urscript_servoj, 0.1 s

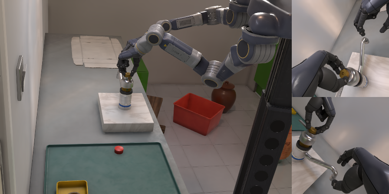R joints 69 74 -103 95 92 -23 -23, 548 -210 208, 27 21 -94, 74 58 34, 46, tips 15 16 124, 24 77 126, 6 78 126, -10 40 67, -22 40 59. L joints -63 50 54 88 -29 -81 -22, 535 -34 225, 0 0 -100, -92 39 0, 17, tips 20 -31 124, 23 -65 125, 5 -60 124, -10 -43 56, -22 -42 51. Torso joints 694. Base. Camera 374 1434 884, 4 -89 -46, -99 -11 11
servoj([1.2083, 1.2919, -1.7933, 1.6503, 1.6035, -0.4097, -0.3952]) # right
rq_move(133) # right
set_thumb([0.015, 0.016, 0.124]) # right
set_index([0.024, 0.077, 0.126]) # right
set_middle([0.006, 0.078, 0.126]) # right
set_ring([-0.010, 0.040, 0.067]) # right
set_little([-0.022, 0.040, 0.059]) # right
servoj([-1.0916, 0.8691, 0.9478, 1.5390, -0.5052, -1.4059, -0.3850]) # left
rq_move(211) # left
set_thumb([0.020, -0.031, 0.124]) # left
set_index([0.023, -0.065, 0.125]) # left
set_middle([0.005, -0.060, 0.124]) # left
set_ring([-0.010, -0.043, 0.056]) # left
set_little([-0.022, -0.042, 0.051]) # left
set_torso([0.694])
set_base([0.000, 0.000, 0.0000])

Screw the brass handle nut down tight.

servoj([1.2081, 1.2911, -1.7931, 1.6489, 1.6049, -0.4097, -0.3974]) # right
set_ring([-0.010, 0.041, 0.066]) # right
set_little([-0.021, 0.040, 0.059]) # right
servoj([-1.0889, 0.8729, 0.9467, 1.5342, -0.5035, -1.4089, -0.3881]) # left
rq_move(251) # left
set_thumb([0.015, -0.038, 0.122]) # left
set_index([0.023, -0.060, 0.124]) # left
set_middle([0.006, -0.059, 0.123]) # left
set_ring([-0.011, -0.043, 0.056]) # left
set_little([-0.021, -0.042, 0.051]) # left
set_base([0.000, 0.000, 0.0004])
